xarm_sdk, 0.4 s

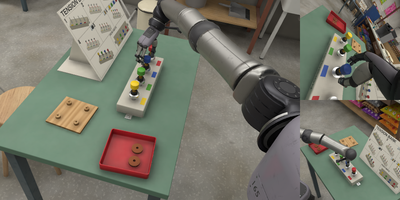R 274 -640 111, 0 0 -100, 74 67 0, 50, tips 12 8 104, 20 70 105, 6 70 105, -8 34 55. Base. Camera 399 200 724, -13 -70 -70, -99 9 10
arm.set_servo_cartesian([274.1, -639.9, 111.1, -179.9, -0.1, 132.1])
arm.set_gripper_position(524)
arm.move_thumb(12.3, 7.9, 104.0)
arm.move_index(20.2, 70.1, 105.1)
arm.move_middle(5.5, 70.3, 105.3)
arm.move_ring(-8.2, 34.0, 55.0)
base.move(0.0, 0.0, 0.0)

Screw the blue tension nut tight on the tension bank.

arm.set_servo_cartesian([273.5, -640.3, 112.4, -180.0, -0.1, 132.9])
arm.set_gripper_position(523)
arm.move_thumb(12.5, 8.2, 104.0)
arm.move_index(20.1, 69.9, 105.0)
arm.move_ring(-8.2, 34.2, 54.7)
base.move(0.1, -0.2, 0.0)
